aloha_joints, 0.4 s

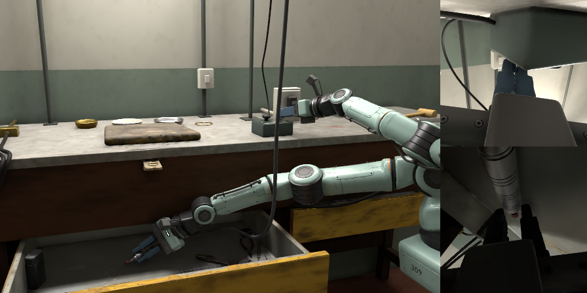R joints 36 76 57 28 -75 18 122, 643 -472 28, 80 -18 -57, -39 57 -72, 21. L joints -75 86 46 21 70 -37 45, 147 -603 397, 49 -84 -24, 87 47 14, 5. Torso joints 161. Camera 747 617 599, -29 -93 -23, -95 30 0
[-1.307, 1.501, 0.804, 0.374, 1.222, -0.641, 0.777, 0.06, 0.625, 1.332, 0.998, 0.494, -1.314, 0.306, 2.128, 0.22, 0.161]

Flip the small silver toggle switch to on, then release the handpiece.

[-1.326, 1.520, 0.828, 0.314, 1.257, -0.645, 0.710, 0.16, 0.621, 1.342, 1.009, 0.481, -1.305, 0.316, 2.107, 0.21, 0.161]
